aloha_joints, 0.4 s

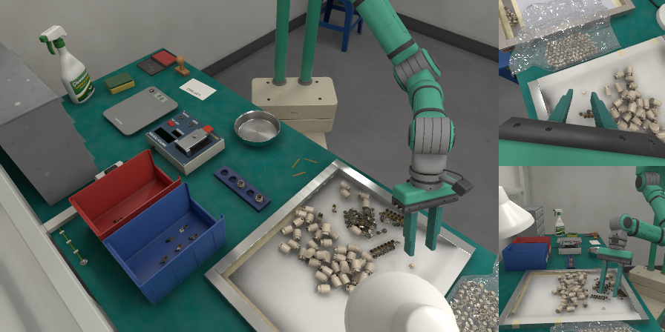R joints -57 49 69 94 147 87 -35, 753 177 69, 43 10 -90, 25 -97 1, 44. Camera 1134 -202 812, -65 -2 -76, 0 100 -2
[-0.987, 0.861, 1.200, 1.638, 2.561, 1.521, -0.607, 0.35]

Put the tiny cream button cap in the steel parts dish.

[-0.983, 0.856, 1.205, 1.624, 2.569, 1.499, -0.602, 0.35]
